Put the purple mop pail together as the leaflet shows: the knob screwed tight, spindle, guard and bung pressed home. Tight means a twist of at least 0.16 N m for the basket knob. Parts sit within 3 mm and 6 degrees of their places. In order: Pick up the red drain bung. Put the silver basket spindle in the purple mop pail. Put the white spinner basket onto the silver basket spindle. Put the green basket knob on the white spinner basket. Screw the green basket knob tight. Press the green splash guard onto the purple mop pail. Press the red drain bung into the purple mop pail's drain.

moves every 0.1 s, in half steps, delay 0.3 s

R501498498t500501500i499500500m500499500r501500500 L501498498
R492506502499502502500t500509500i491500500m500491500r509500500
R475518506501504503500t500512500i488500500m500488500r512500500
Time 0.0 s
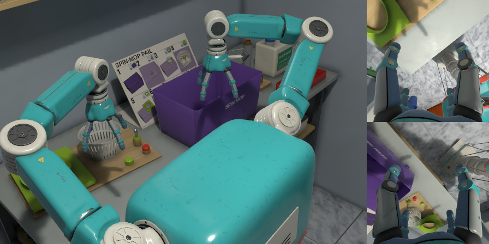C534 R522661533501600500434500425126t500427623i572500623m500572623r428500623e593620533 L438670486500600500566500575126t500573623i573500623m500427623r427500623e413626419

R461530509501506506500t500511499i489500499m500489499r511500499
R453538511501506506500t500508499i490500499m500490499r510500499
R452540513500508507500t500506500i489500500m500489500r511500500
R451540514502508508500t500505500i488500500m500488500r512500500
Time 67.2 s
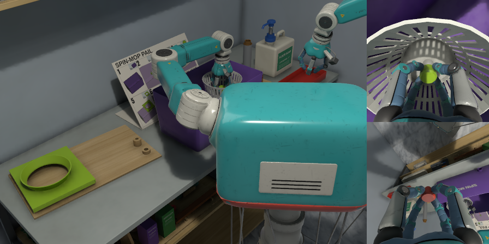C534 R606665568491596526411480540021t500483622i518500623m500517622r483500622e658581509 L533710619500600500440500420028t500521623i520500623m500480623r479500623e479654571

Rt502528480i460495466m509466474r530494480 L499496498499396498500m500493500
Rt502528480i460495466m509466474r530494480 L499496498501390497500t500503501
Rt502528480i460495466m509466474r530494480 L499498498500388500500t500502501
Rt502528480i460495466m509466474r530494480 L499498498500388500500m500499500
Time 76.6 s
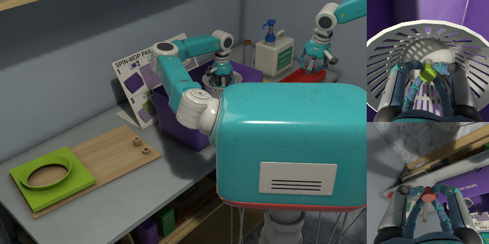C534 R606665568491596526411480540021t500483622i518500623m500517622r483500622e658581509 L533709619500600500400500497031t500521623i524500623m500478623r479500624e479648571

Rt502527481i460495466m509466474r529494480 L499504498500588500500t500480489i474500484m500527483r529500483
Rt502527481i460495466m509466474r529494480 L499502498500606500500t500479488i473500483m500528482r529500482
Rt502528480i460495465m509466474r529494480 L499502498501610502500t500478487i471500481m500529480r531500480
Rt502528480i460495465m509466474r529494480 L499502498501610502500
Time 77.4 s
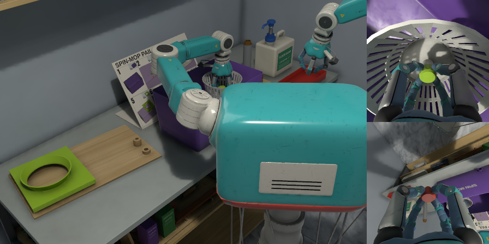C534 R606665568491596527411480540021t500483622i518500622m500517622r483500622e658581509 L533710619500600500450500586025t500519622i519500622m500482622r481500622e479650571

Rt502528480i460495465m509466474r529494480 L499500498500612500500
Rt502528481i460495466m509466474r529494480 L499500498500610500500
Rt502527481i460495466m509466474r529494480 L499500498501610502500
Rt502527481i460495466m509466474r529494480 L499500498501610502500
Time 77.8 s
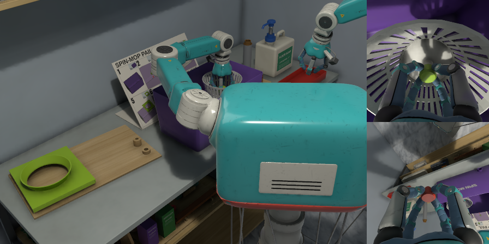C534 R606665568491596527411480540021t500483622i518500622m500517622r483500622e658581509 L533710619500600500528500596024t500519622i519500622m500481622r481500622e479651571

Rt502528480i460495465m509466474r529494480 L499500498500610500500
Rt502528480i460495465m509466474r529494480 L499500498500610500500
Rt502528481i460495466m509466474r529494480 L501500497500610500500
Rt502527481i460495466m509466474r529494480 L501500497501610502500
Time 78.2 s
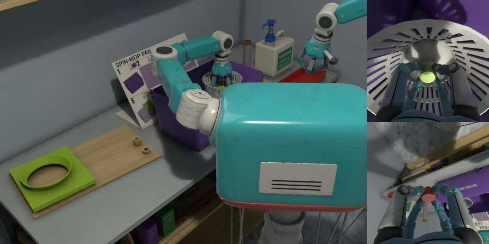C534 R606665568491596527411480540021t500483622i518500623m500517622r483500622e658581509 L533710619500600500584500554024t500519622i519500622m500481622r481500622e479652571

Rt502527481i460495465m509466474r529494480 L501500497500610500500
Rt502528480i460495465m509466474r529494480 L501500497500610500500
Rt502528480i460495465m509466474r529494480 L501500497500610500500
Rt502528481i460495466m509466474r529494480 L501500497500610500500
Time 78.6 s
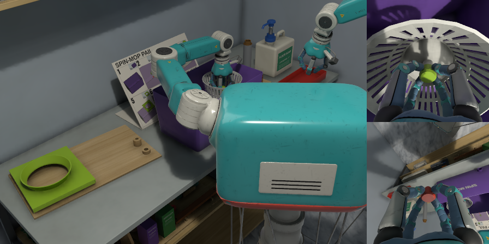C534 R606665568491596526411480540021t500483622i518500623m500517622r483500622e658581509 L533710619500600500594500466024t500519622i519500622m500481622r481500622e479653571

Rt502527481i460495466m509466474r529494480 L501500497500610500500
Rt502527481i460495465m509466474r529494480 L501500497500610500500
Rt502528480i460495465m509466474r529494480 L501500497500610500500
Rt502528480i460495465m509466474r529494480 L501500497500610500500
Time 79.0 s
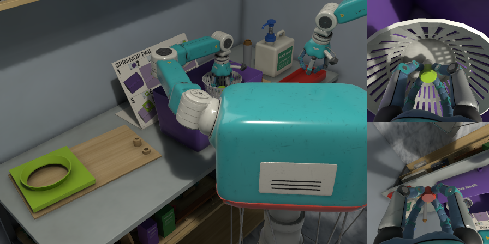C534 R606665568491596526411480540021t500483622i518500623m500517622r483500622e658581509 L533710619500600500540500408024t500519622i519500622m500481622r481500622e479653571

Rt502528481i460495466m509466474r529494480 L501500497500608500500
Rt502527481i460495466m509466474r529494480 L501500497500576500500
Rt502527481i460495465m509466474r529494480 L501500497500534500500
Rt502528480i460495465m509466474r529494480
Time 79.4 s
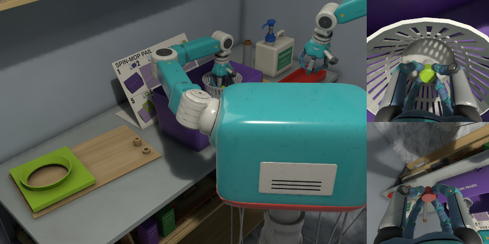C534 R606665568491596526411480540021t500483622i518500622m500517622r483500622e658581509 L533710619500600500461500408024t500519622i519500622m500481622r481500622e479654571

Rt502528480i460495465m509466474r529494480
Rt502528481i460495466m509466474r529494480 Lt500479488i472500482m500528482r530500481
Rt502527481i460495466m509466474r529494480 Lt500490495i486500493m500514493r515500493
Rt502527481i460495465m510466474r529494480 L501498497t500501500i500500501m500500501r500500501
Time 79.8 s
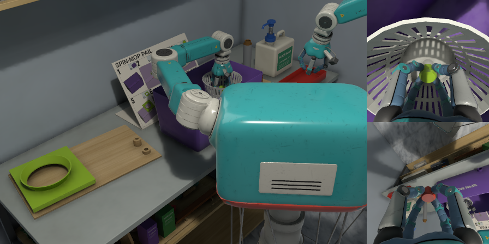C534 R606665568491596526411480540021t500483622i518500623m500517622r483500622e658581509 L533710619500600500439500421025t500519622i519500622m500481622r481500622e479654571

Rt502528480i460495465m510466474r529494480 L500494496t500502500i501500500m500499500r499500500
Rt502528480i460495465m510466474r529494480 L500492496t500503500i502500500m500498500r498500500
Rt502528481i460495466m510466474r529494481 L500492496500468500500t500503500i503500499m500497499r497500499e500490500
Rt502527481i460495466m510466474r529494481 L500492496502424499500t500505500i506500499m500493499r493500499
Rt502527481i460495465m510466474r529494480 L499494498502400499500t500505501i506500501m500493500r493500500
Rt502528480i460495465m510466474r529494480 L498498501500394500500i505500501
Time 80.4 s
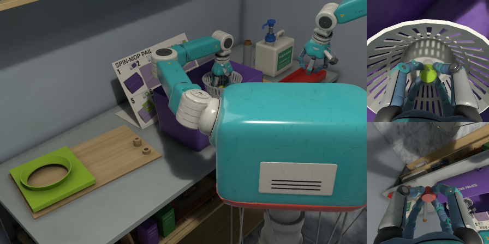C534 R606665569491596526411480540021t500483622i518500622m500517622r483500622e658581509 L533710619500600500439500421030t500522622i521500623m500479623r478500623e479654571

Rt502528480i460495465m510466474r529494480 L500498500499392498500m500498501r498500501
Rt502528481i460495466m510466474r529494481 L501496497499392498500t500501500
Rt502527481i460495466m510466474r529494480 L499496498500392500500t500501500
Rt502527481i460495465m510466474r529494480 L499498498500392500500
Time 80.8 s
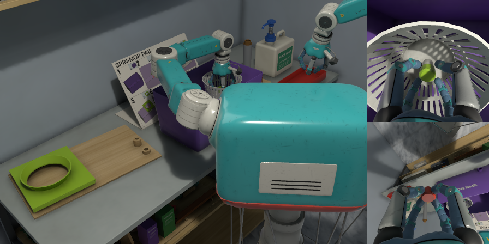C534 R606665568491596526411480540021t500483622i518500622m500517622r483500622e658581509 L533709619500600500500500400042t500527623i527500623m500472623r472500623e479652571

Rt502528480i460495465m510466474r529494480 L499498498500392500500
Rt502528480i460495465m510466474r529494480 L499498498500392500500
Rt502528481i460495466m510466474r529494481 L499496498500392500500
Rt502527481i460495466m510466474r529494481 L501496497500392500500
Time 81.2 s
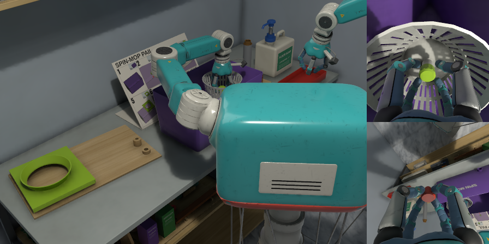C534 R606665568491596527411480540021t500483622i518500622m500517622r483500622e658581509 L533709619500600500579500439044t500528623i528500623m500472623r471500624e479652571

Rt502527481i460495465m510466474r529494480 L501496497500392500500
Rt502528480i460495465m510466474r529494480 L500498500502392499500
Rt502528480i460495465m510466474r529494480 L500498500502392499500e500494500
Rt502528481i460495466m510466474r529494481 L499496498500392500500
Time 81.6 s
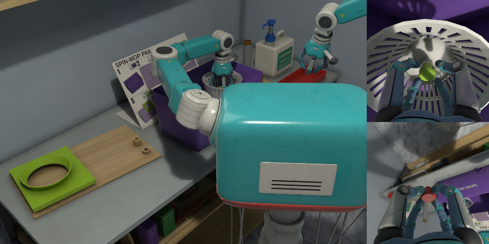C534 R606665568491596526411480540021t500483622i518500622m500517622r483500622e658581509 L533709619500600500599500515044t500528623i528500623m500472623r471500624e479652571

Rt502527481i460495466m510466474r529494481 L501496497499394498500
Rt502527481i460495465m510466474r529494480 L499498498499392498500
Rt502528480i460495465m510466474r529494480 L499498498500392500500
Rt502528481i460495466m510466474r529494481 L499498498500392500500
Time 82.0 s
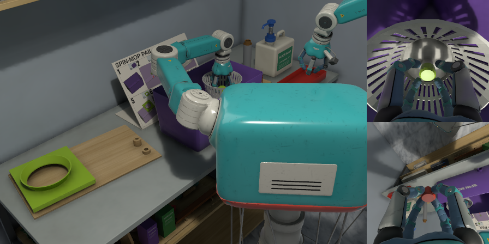C534 R606665568491596526411480540021t500483622i518500622m500517622r483500622e658581509 L533709619500600500566500576044t500528623i528500623m500472623r471500624e479651571

Rt502528481i460495466m510466474r529494481 L501496497500392500500
Rt502527481i460495465m510466474r529494480 L499496498500390500500t500498500i499500500m500502500r503500500
Rt502527481i460495465m510466474r529494480 L499496498500392500500t500495500i490500500m500510500r506500500
Rt502528481i460495466m510466474r529494481 L501498497500394500500t500495500m500505500
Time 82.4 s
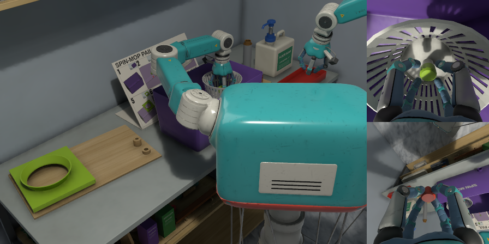C534 R606665568491596526411480540021t500483622i518500623m500517622r483500622e658581509 L533709619500600500481500598044t500528623i528500623m500472623r471500624e479651571

Rt502528481i460495466m510466474r529494481 L502498499500424500500t500495500i495500500m500506500r506500500
Rt502528481i460495466m510466474r529494481 Lt500495500i496500500m500505500r506500500
Rt502527481i460495465m510466474r529494480 L499506498500504500500t500498499i497500499m500503499r503500499
Rt502527481i460495465m510466474r529494480 L499520498500526500500t500490495i483500492m500515492r515500492
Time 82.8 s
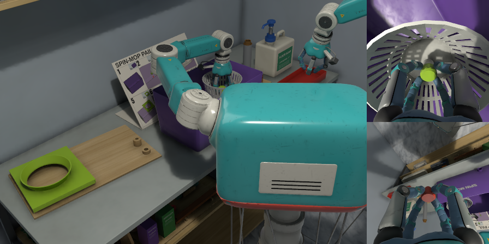C534 R606665568491596527411480540021t500483622i518500623m500517622r483500622e658581509 L533709619500600500418500557033t500524623i521500623m500477623r476500624e479650571

Rt502528481i460495466m510466474r529494481 L499522498500556500500t500482490i474500484m500525485r525500485e500506500
Rt502528481i460495466m510466474r529494481 L499516498500586500500t500478487i469500479m500529481r530500480
Rt502528481i460495466m510466474r529494481 L499514498498604501500t500474484i464500473m500534476r535500475
Rt502527481i460495465m510466474r529494480 L501512497498610501500t500473483i463500471m500535473r536500473
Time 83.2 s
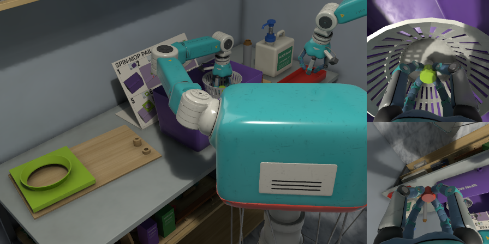C534 R606665568491596527411480540021t500483622i518500622m500517622r483500622e658581509 L533711619500600501422500562026t500521622i519500622m500481622r480500622e479651571

Rt502527481i460495465m510466474r529494480 L501512497500610500500
Rt502528481i460495466m510466474r529494481 L501512497500610500500
Rt502528481i460495466m510466474r529494481 L501512497499608503500
Rt502528481i460495466m510466474r529494481 L501512497499610503500
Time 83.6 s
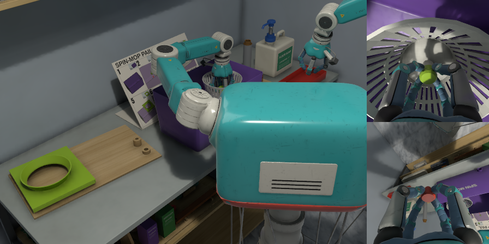C534 R606665568491596527411480540021t500483622i518500622m500517622r483500622e658580509 L533711619500600500475500597025t500520622i518500622m500482621r481500621e479651571

Rt502527481i460495465m510466474r529494480 L501512497498610501500
Rt502527481i460495465m510466474r529494480 L501512497498610501500
Rt502528481i460495466m510466474r529494481 L503512497500610500500
Rt502528481i460495466m510466474r529494481 L503512497500610500500
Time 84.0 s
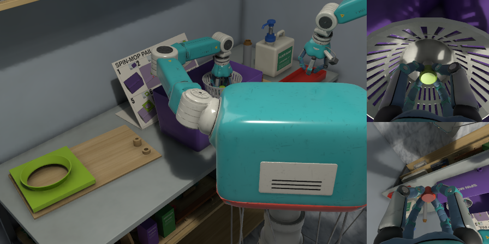C534 R606665568491596527411480540021t500483622i518500622m500517622r483500622e658580509 L533711619500600501560500580025t500520622i518500622m500482621r481500621e479651571

Rt502528481i460495466m510466474r529494481 L503512497498610501500
Rt502527481i460495465m510466474r529494480 L503512497498610501500
Rt502527481i460495465m510466474r529494480 L503512497498610501500
Rt502528481i460495466m510466474r529494481 L502512495499610503500
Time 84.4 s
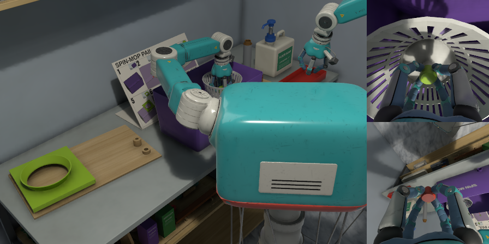C534 R606665568491596527411480540021t500483622i518500623m500517622r483500622e658580509 L533711619500600501599500513025t500520622i518500622m500482621r481500621e478652571

Rt502528481i460495466m510466474r529494481 L502512495499610503500
Rt502528481i460495466m510466474r529494481 L502512495498608501500
Rt502527481i460495465m510466474r529494480 L500512496498578501500
Rt502527481i460495465m510466474r529494480 L500512496498538501500
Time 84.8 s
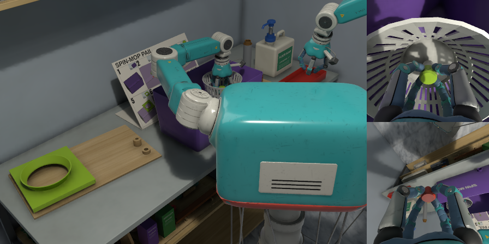C534 R606665568491596527411480540021t500483622i518500622m500517622r483500622e658580509 L533711619500600501578501437024t500519621i518500622m500482621r481500621e479653571

Rt502528481i460495466m510466474r529494481
Rt502528481i460495466m510466474r529494481
Rt502528481i460495466m510466474r529494481 Lt500476485i465500474m501533477r533500477
Rt502527481i460495465m510466474r529494480 L500508496t500489495i482500491m500517492r517500492
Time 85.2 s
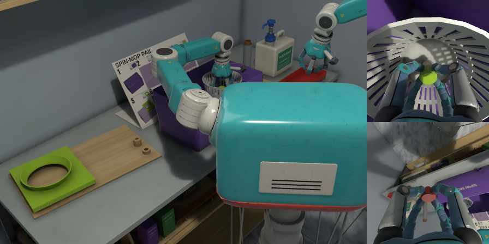C534 R606665568491596527411480540021t500483622i518500622m500517622r483500622e658580509 L533711620500600500544500410024t500519621i518500622m500482621r481500621e479653571

Rt502527481i460495465m510466474r529494480 L501504497t500501500i500500501m500500501r500500501
Rt502528481i460495466m510466474r529494481 L501496497500502500500t500502500i501500500m500499500r499500500
Rt502528481i460495466m510466474r529494481 L501486497t500499500i499500500m500501500r501500500
Rt502528481i460495466m510466474r529494481 L499464498500500500500t500500499i500500499m500500499r500500499
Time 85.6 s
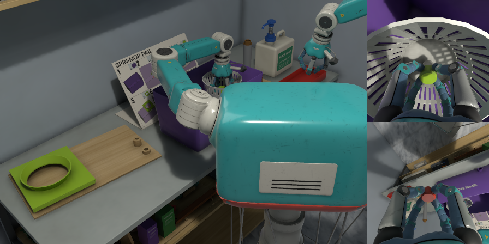C534 R606665568491596527411480540021t500483622i518500622m500517622r483500622e658580509 L533711620500600500544500410025t500520622i518500622m500482621r481500621e479653571

Rt502527481i460495465m510466474r529494480 L498434496500496500500t500503500i503500499m500498499r498500499
Rt502527481i460495465m510466474r529494480 L491410493500490500500t500515501i516500500m500485500r486500500
Rt502528481i460495466m510466474r529494481 L483400490500480500500t500523501i524500501m500476501r478500501
Rt502528481i460495466m510466474r529494481 L465402485500476500500t500527501i528500501m500471501r472500501
